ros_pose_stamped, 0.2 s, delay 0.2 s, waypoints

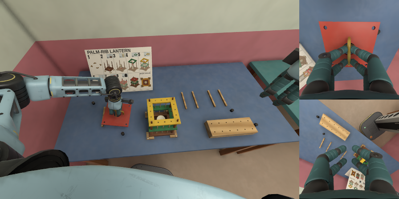R 383 -308 436, 0 0 -100, -76 64 0, 12, tips 19 -14 131, 19 14 132, -19 14 131, -19 -14 131. L 410 254 110, -3 15 -99, -99 -12 1, 2, tips 19 9 131, 19 -9 131, -19 -9 131, -19 9 131. Base. Camera 123 12 720, 54 10 -84, 17 -98 0
right_pose: {position: {x: 0.3830, y: -0.3078, z: 0.4365}, orientation: {x: -0.422, y: 0.907, z: -0.002, w: 0.000}}
right_gripper: {position: 0.0122}
right_thumb: {thumb_x: 0.0187, thumb_y: -0.0139, thumb_z: 0.1312}
right_index: {index_x: 0.0186, index_y: 0.0145, index_z: 0.1316}
right_middle: {middle_x: -0.0186, middle_y: 0.0142, middle_z: 0.1311}
right_ring: {ring_x: -0.0186, ring_y: -0.0137, ring_z: 0.1311}
left_pose: {position: {x: 0.4097, y: 0.2540, z: 0.1096}, orientation: {x: -0.747, y: 0.660, z: 0.059, w: 0.048}}
left_gripper: {position: 0.0022}
left_thumb: {thumb_x: 0.0186, thumb_y: 0.0090, thumb_z: 0.1307}
left_index: {index_x: 0.0186, index_y: -0.0094, index_z: 0.1314}
left_middle: {middle_x: -0.0186, middle_y: -0.0095, middle_z: 0.1307}
left_ring: {ring_x: -0.0186, ring_y: 0.0090, ring_z: 0.1308}
base: {forward: 0.0000, left: 0.0000, turn_left: 0.000}

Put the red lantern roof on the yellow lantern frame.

right_pose: {position: {x: 0.3833, y: -0.3087, z: 0.4364}, orientation: {x: -0.422, y: 0.907, z: -0.002, w: 0.001}}
right_gripper: {position: 0.0124}
right_thumb: {thumb_x: 0.0187, thumb_y: -0.0141, thumb_z: 0.1312}
right_index: {index_x: 0.0186, index_y: 0.0146, index_z: 0.1316}
right_ring: {ring_x: -0.0186, ring_y: -0.0138, ring_z: 0.1311}
left_pose: {position: {x: 0.4086, y: 0.2009, z: 0.2066}, orientation: {x: -0.745, y: 0.663, z: 0.065, w: 0.049}}
left_gripper: {position: 0.0000}
left_thumb: {thumb_x: 0.0186, thumb_y: -0.0037, thumb_z: 0.1250}
left_index: {index_x: 0.0186, index_y: 0.0113, index_z: 0.1206}
left_middle: {middle_x: -0.0186, middle_y: 0.0083, middle_z: 0.1213}
left_ring: {ring_x: -0.0186, ring_y: -0.0094, ring_z: 0.1206}
base: {forward: 0.0002, left: -0.0001, turn_left: 0.000}
